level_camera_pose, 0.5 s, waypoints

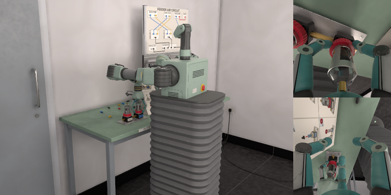R 107 458 2100, 0 100 0, 40 0 -92, 53, tips 0 -34 147, 30 17 147, -30 17 146. L -61 569 1971, 0 100 0, -12 0 99, 51, tips 0 34 146, 29 -16 146, -29 -16 146. Base. Camera 632, 0 23 97, 100 0 0
R527615775500600500540500408053t500500500i500500500m500500500 L485642743500600500488500599051t500500500i500500500m500500500 B500500500

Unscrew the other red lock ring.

R527614775500600500540500408053m499500501 L485642743500600500400500507036t500475490i470517484m531520484
